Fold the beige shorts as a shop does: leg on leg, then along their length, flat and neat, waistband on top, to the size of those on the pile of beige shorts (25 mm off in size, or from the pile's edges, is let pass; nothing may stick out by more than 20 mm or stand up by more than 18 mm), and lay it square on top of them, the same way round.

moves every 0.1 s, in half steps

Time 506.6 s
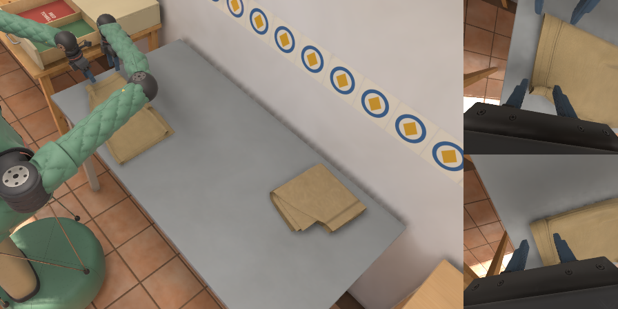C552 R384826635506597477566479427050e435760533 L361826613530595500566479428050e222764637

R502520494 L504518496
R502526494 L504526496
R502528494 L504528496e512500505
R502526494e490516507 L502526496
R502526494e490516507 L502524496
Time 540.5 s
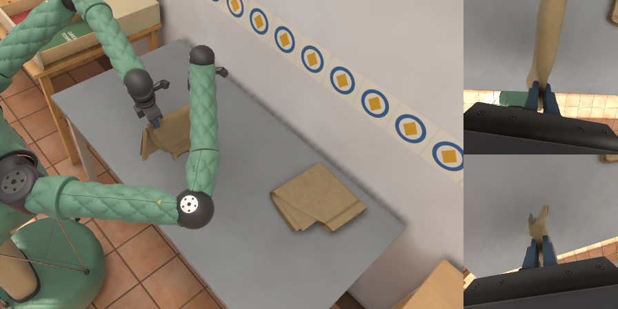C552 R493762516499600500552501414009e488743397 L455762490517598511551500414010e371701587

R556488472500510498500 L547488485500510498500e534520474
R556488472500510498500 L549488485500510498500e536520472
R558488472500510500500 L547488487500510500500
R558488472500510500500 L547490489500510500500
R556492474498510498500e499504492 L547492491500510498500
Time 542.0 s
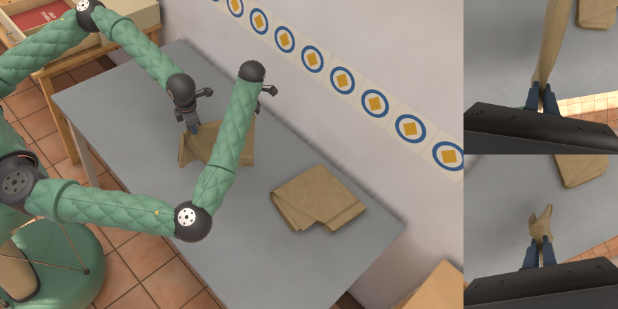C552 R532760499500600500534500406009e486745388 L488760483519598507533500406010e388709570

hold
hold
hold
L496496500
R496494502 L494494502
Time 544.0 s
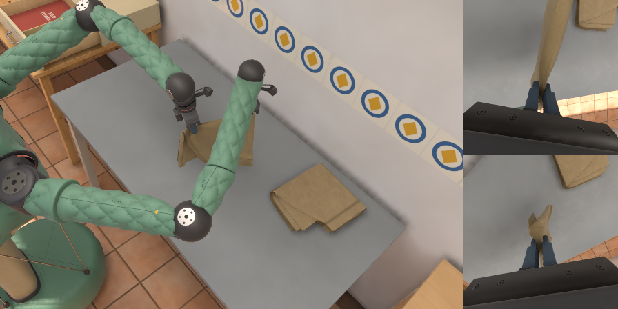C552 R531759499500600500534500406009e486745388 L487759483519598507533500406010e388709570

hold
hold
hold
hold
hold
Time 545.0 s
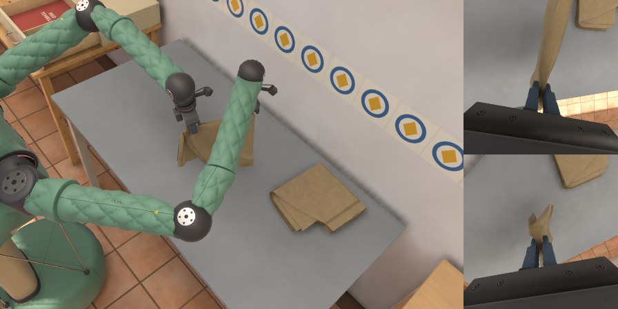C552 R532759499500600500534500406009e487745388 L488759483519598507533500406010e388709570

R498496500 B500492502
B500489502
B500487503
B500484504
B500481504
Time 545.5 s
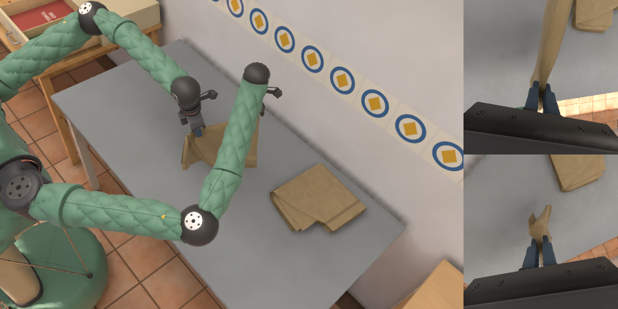C552 R536759496500600500535500406009e491745385 L492759480519598507534500406010e391709566

B500478505
B500476505
B500474506
B500471506
L496496502 B500469507
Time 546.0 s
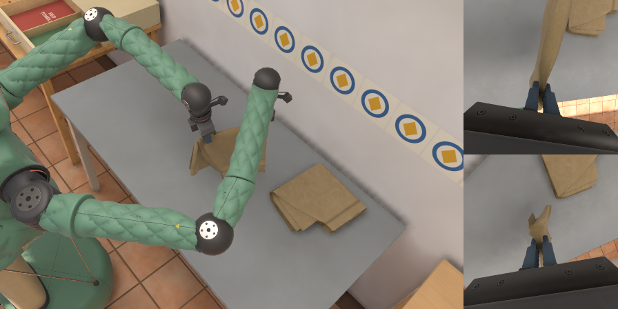C552 R544759490500600500537500407009e502745378 L501759473519598507536500407010e398709557

B501467508
B501465507
B500463508
B500461509
B500460509
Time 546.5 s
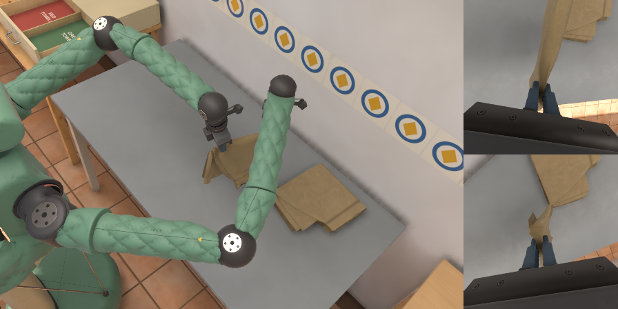C552 R557759482500600500540500408009e517745370 L514759464519598508539500408010e407709545

B500458509
B501456509
B501455510
B500455510
B500454510
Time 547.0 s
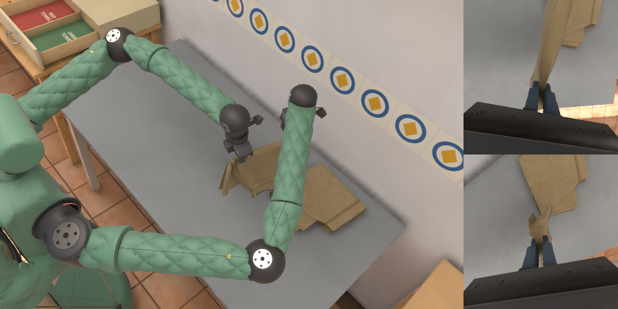C552 R572760473500600500543500410009e536745359 L529760454518598509543500410010e420709531

B501452511
B501452511
B500452510
B500452510
B500452511
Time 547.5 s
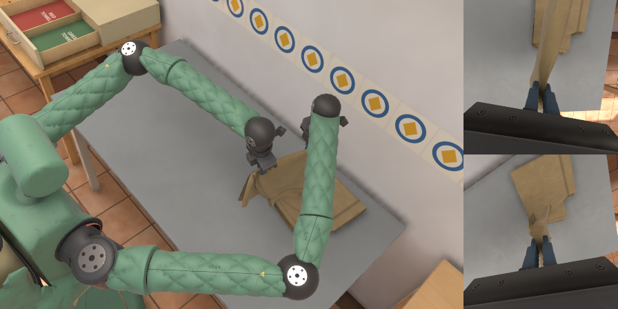C552 R588760464500600500547500412009e557745349 L547759443518598509546500411010e434709516

B500451511
B501451511
B501451511
B500452510
B500454510
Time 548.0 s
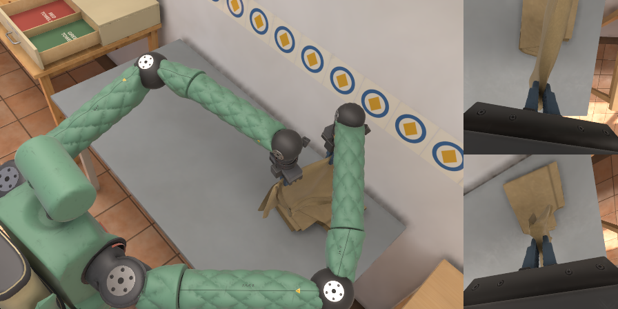C552 R605760456500600500550500414009e579745340 L565760433517598510550500413010e449709501

B501454510
B501455510
B500456510
B500459509
B500459509
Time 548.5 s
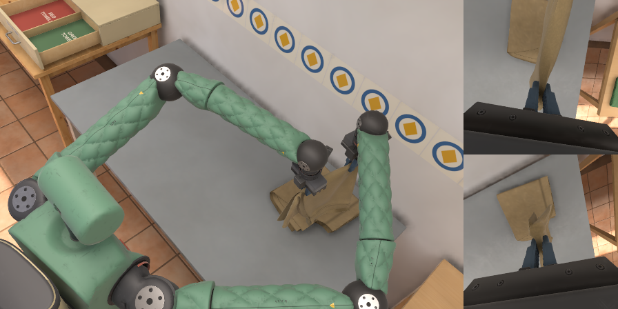C552 R621759449500600500553500415009e599745332 L581759424517598511553500415010e463709488

B500461509
B501463508
B501466507
B500467507
B500470507
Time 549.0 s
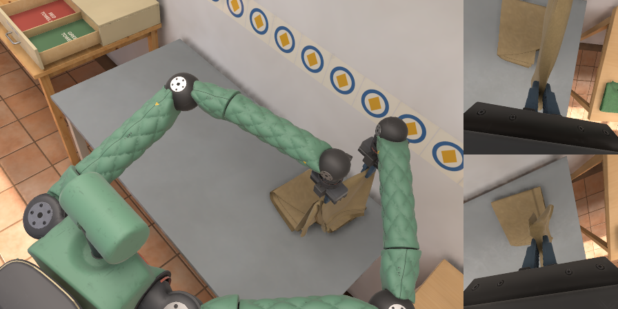C552 R634760444500600500556500417009e616745326 L595760418517598511556500417010e475709478

B500471507
B500474506
B500476505
B500480504
B500482504
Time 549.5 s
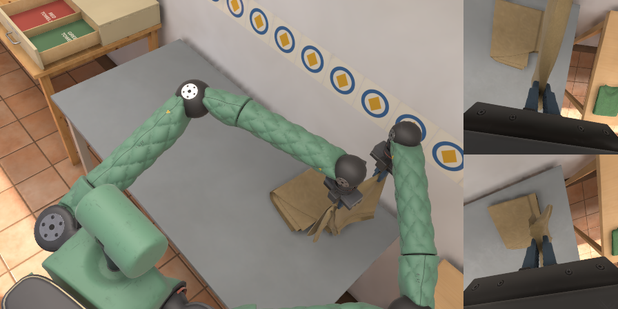C552 R642760441500600500558500418009e628745322 L604759414517598512557500418010e484709472

B500484504
B500487503
B500490502
B500493502
B500496501
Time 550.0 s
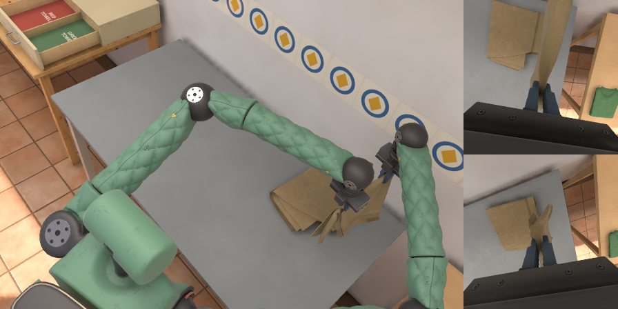C552 R646759439500600500558500419009e634745321 L608759412516598512558500419010e488709468

hold
hold
hold
hold
hold
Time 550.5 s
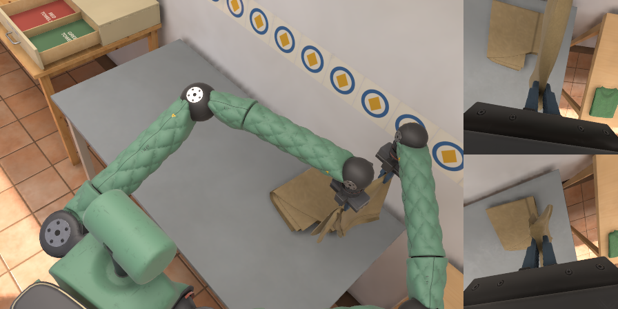C552 R646759439500600500558500419009e634745320 L608759412516598512558500419010e488709468

hold
hold
hold
hold
hold
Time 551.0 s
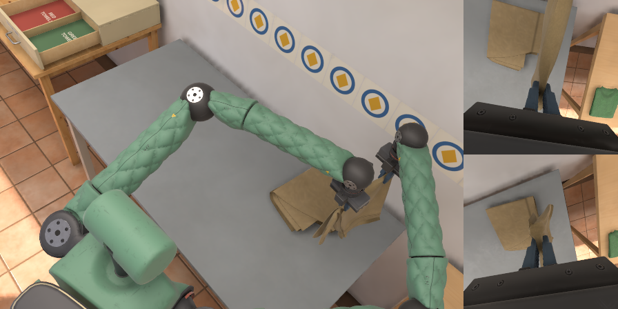C552 R646759439500600500558500419009e634745320 L608759412516598512558500419010e488709468

hold
hold
hold
hold
hold
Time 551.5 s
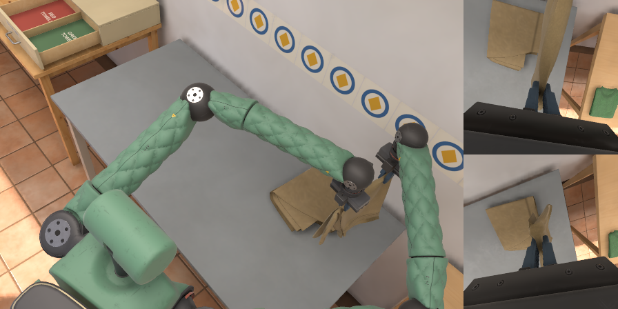C552 R646759439500600500558500419009e634745320 L608759412516598512558500419010e488709468

hold
hold
hold
hold
hold
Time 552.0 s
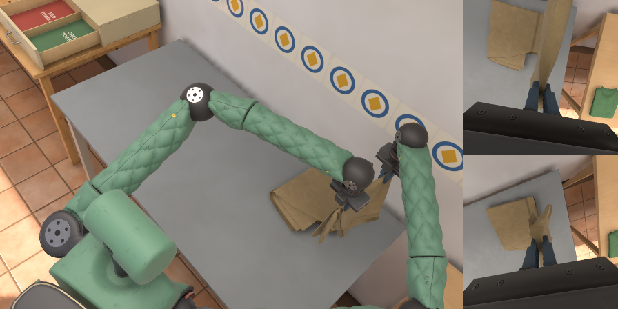C552 R646759439500600500558500419009e634745320 L608759412516598512558500419010e488709468

hold
hold
hold
hold
hold
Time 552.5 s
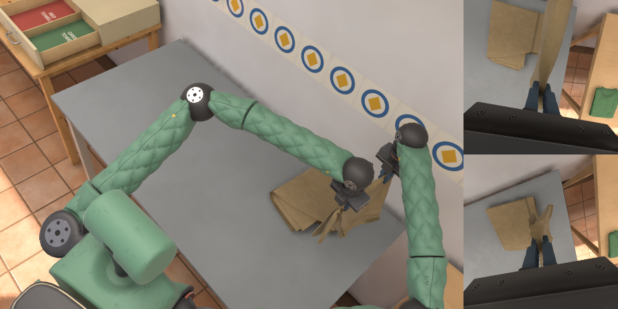C552 R646759439500600500558500419009e634745320 L608759412516598512558500419010e488709468

L496496500
R504500504498500498500 L502500504498500498500
R509506511496500496500e497492518 L509506511496500498500
R513510515496500496500e496486524 L515510515496500498500
R515508513496502496500e497488522 L515512515496500496500
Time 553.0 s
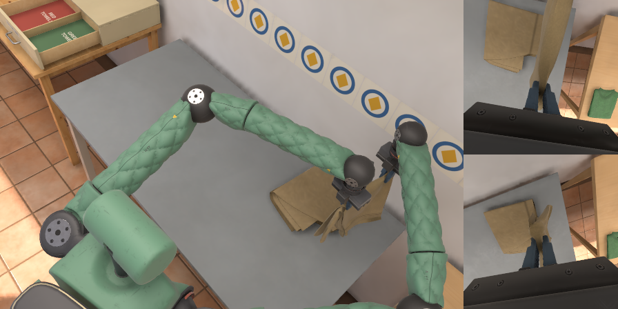C552 R649762442502600498558497419009e633742322 L611762415518598509558497419009e489712469

R515510511494502496500 L513512513496500496500
R515512513494500496500 L513514513494502496500
R513516513494500496500 L513516513494502494500
R513518513494500496500 L511520513494500494500
R509520511494500496500 L507522510494500496500
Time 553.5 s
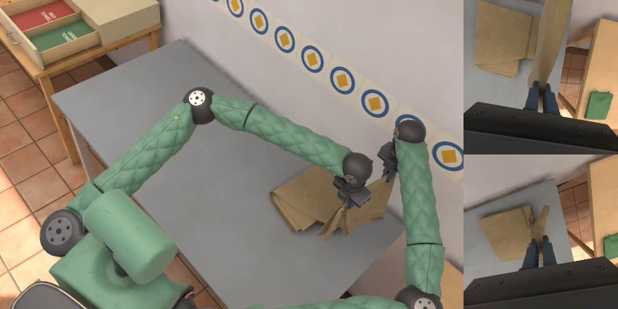C552 R654767445505600492557490419009e633742327 L615767419522597504557490418009e489718472

R507522509494500494500 L505522508492500495500
R504524506493502491500e496494526 L501524508490500493500
R498528506489502491500e492478528 L497528508491500491500
R489528511487500491500e492484536 L489530513489500491500
R485532517487500489500e491488546 L483534517485500489500
